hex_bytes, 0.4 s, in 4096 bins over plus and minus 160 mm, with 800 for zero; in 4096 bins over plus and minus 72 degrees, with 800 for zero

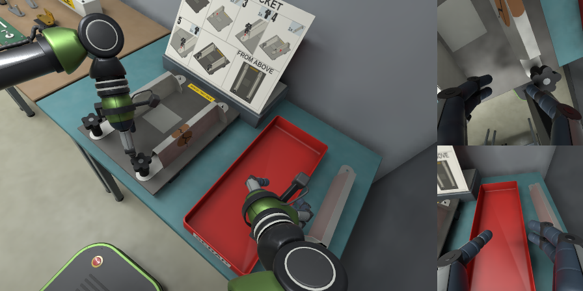R 179 436 189, 46 67 58, 78 0 -62, 59, tips 0 -39 145, 12 38 146, -12 38 146. L -161 492 336, 0 100 0, 34 0 -94, 57, tips 0 36 145, 12 -38 146, -12 -38 146. Base. Camera 568, 10 82 56, 99 -12 0

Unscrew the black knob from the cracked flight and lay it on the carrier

7FF7FD7FA80080080087480080080080080080080080080090A9A27FA7FE80694C8AD80080080080081C80080081C800800800800
